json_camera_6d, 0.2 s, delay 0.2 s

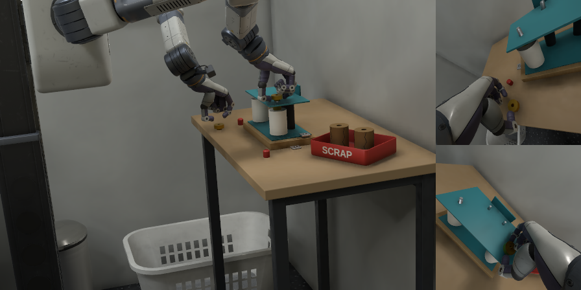R 155 -112 1865, 8 96 27, 89 -19 42, 19, tips 18 23 107, 17 70 108, 6 44 74, -10 41 66, -21 39 59. L 1 -71 2084, 8 96 28, -75 24 -62, 22, tips 16 -21 106, 17 -72 108, 6 -44 74, -10 -40 66, -21 -39 60. Base. Camera 540, -8 -96 -28
{"right": {"position": [0.155, -0.112, 1.865], "rotation": [-0.454, -0.204, 0.868, 0.888, -0.187, 0.420], "gripper": 0.019, "thumb": [0.018, 0.023, 0.107], "index": [0.017, 0.070, 0.108], "middle": [0.006, 0.044, 0.074], "ring": [-0.010, 0.041, 0.066], "little": [-0.021, 0.039, 0.059]}, "left": {"position": [0.001, -0.071, 2.084], "rotation": [0.660, 0.160, -0.734, -0.747, 0.243, -0.618], "gripper": 0.022, "thumb": [0.016, -0.021, 0.106], "index": [0.017, -0.072, 0.108], "middle": [0.006, -0.044, 0.074], "ring": [-0.010, -0.040, 0.066], "little": [-0.021, -0.039, 0.060]}, "base": [0.000, 0.000, 0.000]}

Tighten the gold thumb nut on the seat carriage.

{"right": {"position": [0.157, -0.113, 1.865], "rotation": [-0.803, -0.103, 0.587, 0.591, -0.268, 0.761], "gripper": 0.019, "thumb": [0.017, 0.023, 0.107], "index": [0.017, 0.070, 0.108], "middle": [0.006, 0.043, 0.074], "ring": [-0.010, 0.040, 0.065], "little": [-0.021, 0.039, 0.059]}, "left": {"position": [0.001, -0.071, 2.084], "rotation": [0.660, 0.161, -0.734, -0.747, 0.243, -0.619], "gripper": 0.022, "thumb": [0.016, -0.021, 0.106], "index": [0.017, -0.072, 0.108], "middle": [0.006, -0.044, 0.075], "ring": [-0.010, -0.040, 0.066], "little": [-0.021, -0.039, 0.060]}, "base": [0.000, 0.000, 0.000]}
